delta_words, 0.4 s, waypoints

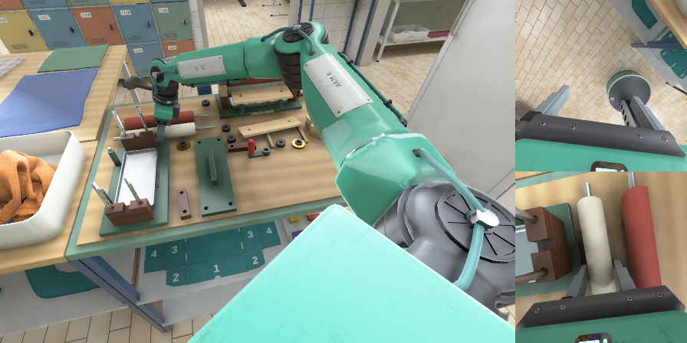R -307 505 630, -34 94 -7, -22 0 98, 46. L -595 233 -113, 0 100 0, 72 0 69, 110. Base. Head -44 47. Camera 533, 0 73 68, 100 0 0

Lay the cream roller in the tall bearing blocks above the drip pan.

R right 0 tipaway 0 close 16 L right 0
